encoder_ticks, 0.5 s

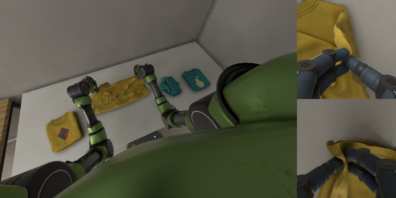R joints -4 9 104 14 -58 155, 634 -163 60, 30 -1 -95, -86 -43 -27, 0, tips 0 -12 146, 12 4 147, -12 5 147. L joints -2 7 117 11 -68 161, 603 187 124, 31 1 -95, 90 -33 29, 0, tips 0 7 146, 12 -5 147, -12 -3 148. Torso joints 560. Base. Camera 90 -24 764, 39 -17 -90, -39 -92 0
2001,2146,3233,2208,1387,3807,0,0,-12,146,12,4,147,-12,5,147,2027,2128,3383,2177,1274,3884,0,0,7,146,12,-5,147,-12,-3,148,560,0,0,2048

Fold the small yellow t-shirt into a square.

2005,2096,3248,2248,1475,3742,0,0,17,129,12,-17,135,-12,-17,135,2024,1986,3444,2197,1411,3839,0,0,-21,129,12,17,136,-12,20,135,560,0,0,2048
